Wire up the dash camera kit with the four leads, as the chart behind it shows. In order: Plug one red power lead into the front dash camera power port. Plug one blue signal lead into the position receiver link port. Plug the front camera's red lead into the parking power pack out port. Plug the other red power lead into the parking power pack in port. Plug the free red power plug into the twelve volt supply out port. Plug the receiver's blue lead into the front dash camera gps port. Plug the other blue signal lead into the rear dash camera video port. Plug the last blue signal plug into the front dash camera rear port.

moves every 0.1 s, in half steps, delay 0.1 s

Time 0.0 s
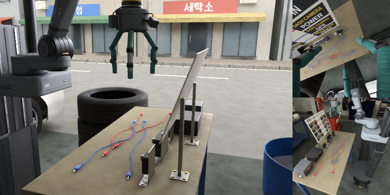C513 R492531453501600500495500400128e443448483

hold
B500501504
B500503514
B500506527
B500508540
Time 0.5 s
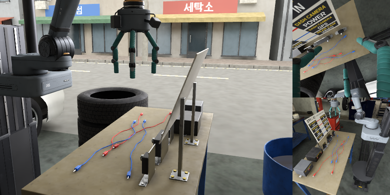C513 R494531456501600500498500400128e443448485

B501510552
B501512561
B501514568
B503515573
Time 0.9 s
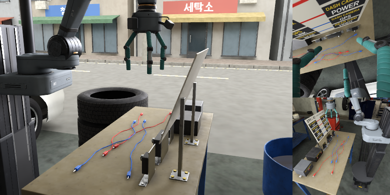C513 R505531482500600500515500401128e449448500

B504515575
B504514574
B504513571
B504511566
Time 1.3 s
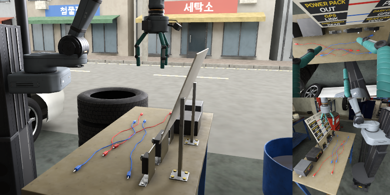C513 R514531520500600500536500407128e455448525

B504509558
B504507547
B504505535
B502503522
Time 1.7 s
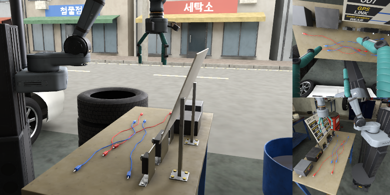C513 R515531548500600500551500414128e456448545

B500502509
hold
hold
hold
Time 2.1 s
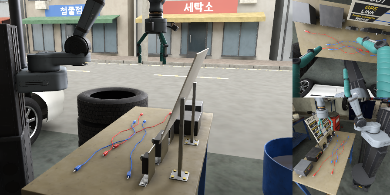C513 R514531552501600500553500415128e456448549

hold
hold
hold
hold
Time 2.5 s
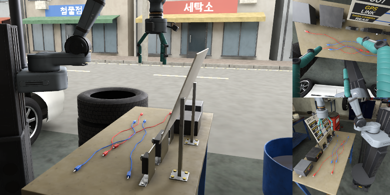C513 R514531552500600500553500415128e456448549

hold
R500502502
R496506510502500502500
R492516528506500504500
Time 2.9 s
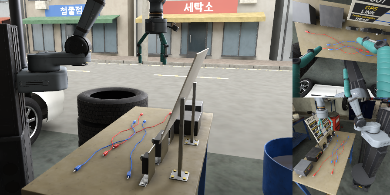C513 R514531552500600500553500415128e456448549

R488528546510498506500
R484538564516498508500e510506526
R482546578520500508500e510508534
R484550584522504504500e510510532
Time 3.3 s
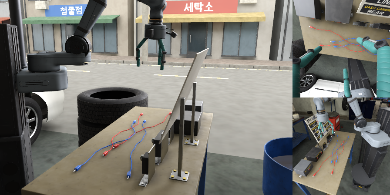C513 R511538563495599510554511416128e458449552

R492550576522506500500e508510528
R508548562522508494500e506510522
R528548544520514486500e506510516
R544546522516520478500e500510512
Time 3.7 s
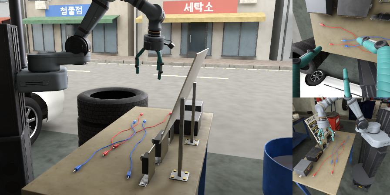C513 R511549579497597526550524417128e461451558

R552544498510524474500e496510508
R554544472504530472500e494510504
R550544446498536470500e490510500
R538546422490540472500e488510498
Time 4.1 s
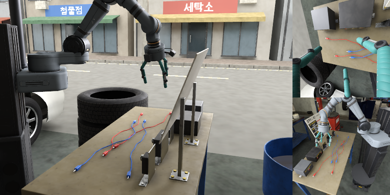C513 R522559577520593530537522410128e461454560

R520546398482544478500e486510496
R496548378476546484500e482512496
R468548362470546490500e480514494
R434548354466548498500e478512492
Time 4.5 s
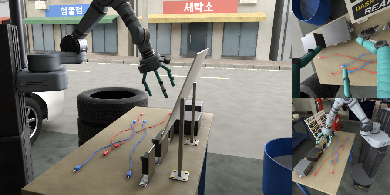C513 R525570554540591509508506401128e459457559

R406544354464546504500e476512490
R380540362462544512500e480512490
R360534374462540520500e482508490
R344528388466538526500e486512486
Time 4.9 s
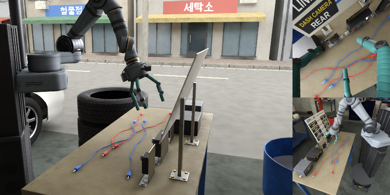C513 R503579525533591474476481405128e453460556

R342518406470534528500e486510486
R348510426474530530500
R360502444478524530500
R380498458480520528500e488510492
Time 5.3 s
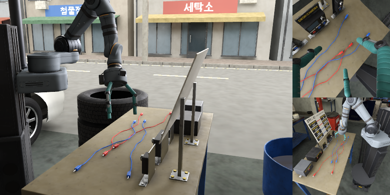C513 R470582506507587452462458418128e449462552

R400496472486516522500e482516498
R424494484490512518500e492512498
R454496488492508512500
R482498492
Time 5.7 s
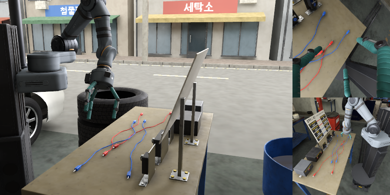C513 R451581501490583444461446426128e445463551

R494500498498502504500
R498500500500502502500
hold
hold
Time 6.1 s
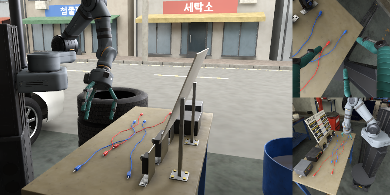C513 R449581500488582444461444427128e445464551

hold
R516512510492502506460
R534528522486504512460
R556542532478506518460
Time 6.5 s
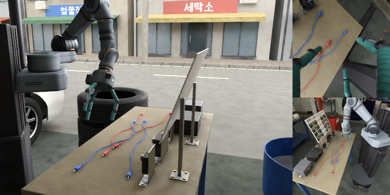C513 R451583501485579441462440430126e448466552

R566550538474508520460
R568554542472508522460
R568554542472506522460
R566552542472506522460
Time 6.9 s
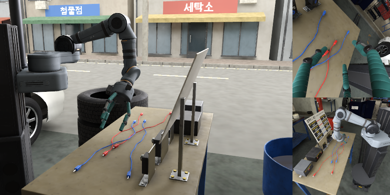C513 R465594510469563429469422445094e472487563

R562548540474506520460
R550540532480504514460
R534528522486502510460
R518514510494502504466
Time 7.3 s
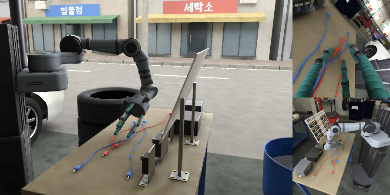C513 R477603518458544421479410462058e485514575

hold
hold
hold
R492504484500500498494
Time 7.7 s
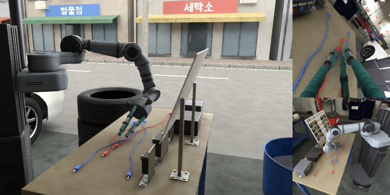C513 R479604518457542420480409463029e486520576

R482510466
R476516454500502500500
R478516456500502500500
R486518470
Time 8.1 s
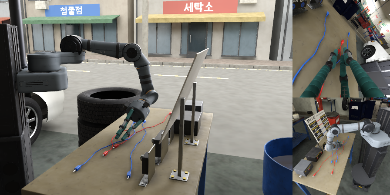C513 R475606511456542421479409464022e486520571

R492520484
R496522492
R498522496
hold
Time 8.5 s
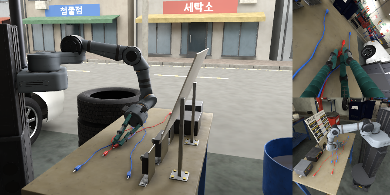C513 R473611507456542421479409464022e486524567

R500504500
R502504498500500498478
hold
hold
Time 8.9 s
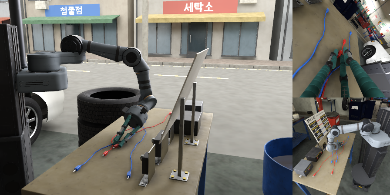C513 R473612507456542421479409464021e486525567

hold
hold
hold
hold
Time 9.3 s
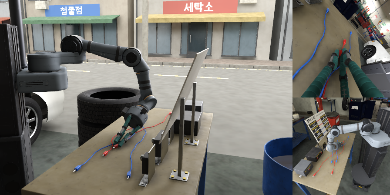C513 R473612507456542421478409464015e486526567

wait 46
R500502500
hold
hold
hold
hold
hold
hold
hold
hold
hold
hold
hold
hold
hold
hold
hold
hold
hold
hold
hold
hold
hold
hold
R500476500502498500500
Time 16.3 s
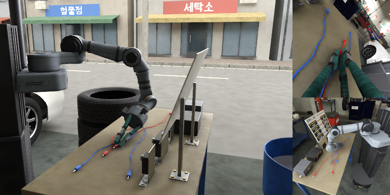C513 R473612507456542421478409464014e486526567

R502454500502494500500
R508454498500484500500e484452516
R512468494496472500500
R516478494496464500500
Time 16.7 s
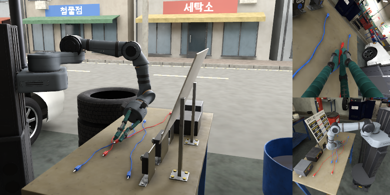C513 R474605507461543419480410462014e485517569

R520484496498462500500
R520484496498462502500
R518486496498462500500
R518486496498462500500
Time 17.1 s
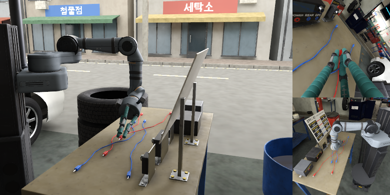C513 R478601506485541410492409459014e480512573

R520488496498462500500
R520490494498462500500
R520492496498460500500
R520494496498460500500
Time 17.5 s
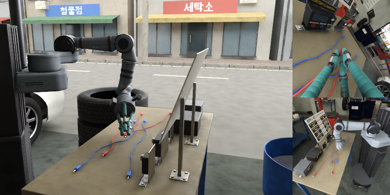C513 R482598505512540409503409460014e476510572

R518496496498462498500
R518498496498462498500
R520500498498460500500
R520504498498460500500
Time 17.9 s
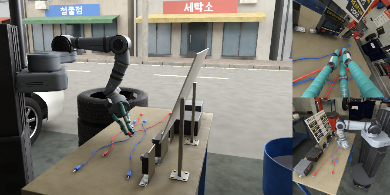C513 R486597504538539416514408463014e472511563

R518506498498462500500
R518508496498462498500
R520510496498460498500
R520510496498460500500
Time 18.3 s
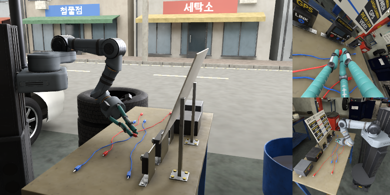C513 R490598504560538430524408470014e465515546

R518512496498458500500
R518512496500458498500
R518510496500460498500
R520510496498460498500
